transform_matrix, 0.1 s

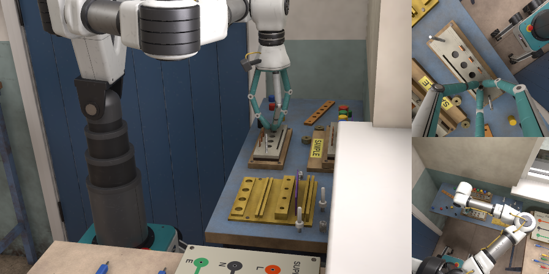R 490 -78 50, 0 0 -100, -38 92 0, 8, tips 0 -9 200, 10 5 201, -10 4 200. Base. Camera 668 -1287 569, -25 88 -41, 97 25 -7
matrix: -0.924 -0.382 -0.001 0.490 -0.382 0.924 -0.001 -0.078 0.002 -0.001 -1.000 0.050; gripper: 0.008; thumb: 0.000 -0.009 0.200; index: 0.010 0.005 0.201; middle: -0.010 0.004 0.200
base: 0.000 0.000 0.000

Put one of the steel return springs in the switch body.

matrix: -0.924 -0.383 -0.002 0.492 -0.383 0.924 -0.002 -0.079 0.002 -0.001 -1.000 0.050; gripper: 0.000; thumb: 0.000 -0.001 0.197; index: -0.007 -0.003 0.194; middle: 0.005 -0.001 0.194
